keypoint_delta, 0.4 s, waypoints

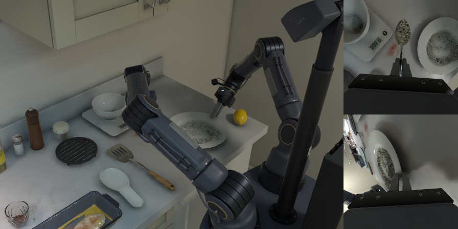R 228 1027 1506, -48 66 -57, 42 75 51, 9. L -67 940 1369, 13 95 28, 99 -11 -10, 7. Camera 1054, 2 56 83, 100 -4 0

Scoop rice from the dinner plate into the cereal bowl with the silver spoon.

R499500500504506502500499498 L443490527453506504467500492
